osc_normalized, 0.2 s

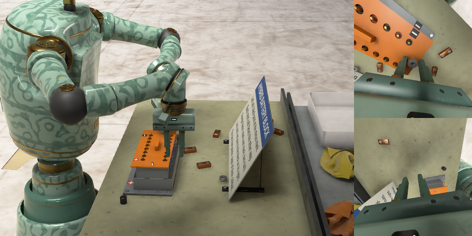R 460 -336 213, 0 1 -100, -100 -4 0, 26. L 369 69 107, -1 -1 -100, -35 94 -1, 32. Base. Camera 616 -1701 875, -10 92 -38, 99 10 -2

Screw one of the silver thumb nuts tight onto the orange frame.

[0.000, 0.000, 0.000, 0.000, 0.000, 0.000, 0.54, 0.001, 0.000, -0.002, 0.001, -0.001, 0.165, 0.68, 0.000, 0.000, 0.000]
